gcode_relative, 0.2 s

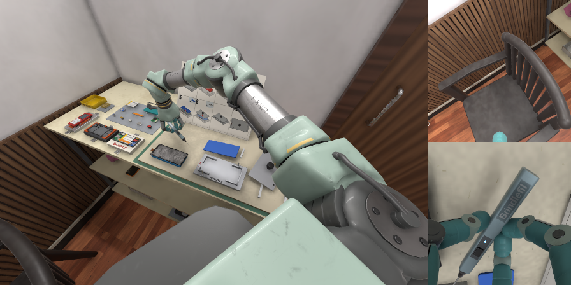R 657 -201 78, 9 -15 -98, 11 -98 16, 9, tips 0 -19 146, 6 7 143, -6 7 144. L 353 490 335, 79 20 -58, 35 -92 16, 142, tips 0 82 147, 71 -41 147, -71 -41 147. Base. Head -33 47. Camera 94 -43 577, 57 -38 -73, -55 -83 0

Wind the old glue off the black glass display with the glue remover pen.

T1 G91 G1 X1.7 Y11.0 Z7.5 A-1.4 B-4.6 C-10.2 S0.0
